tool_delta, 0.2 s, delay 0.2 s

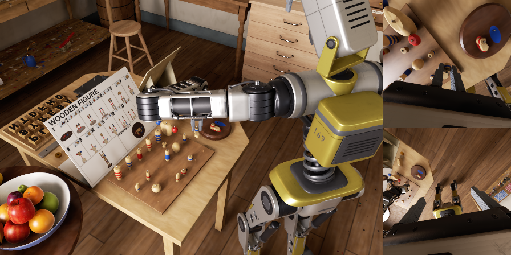R 392 437 1089, 0 100 0, 96 0 27, 110. L 23 882 943, 0 100 0, 100 0 9, 17. Base. Camera 983, 0 68 73, 100 0 0

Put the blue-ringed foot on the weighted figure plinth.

R500500500 L539538502500501465483 B500500500
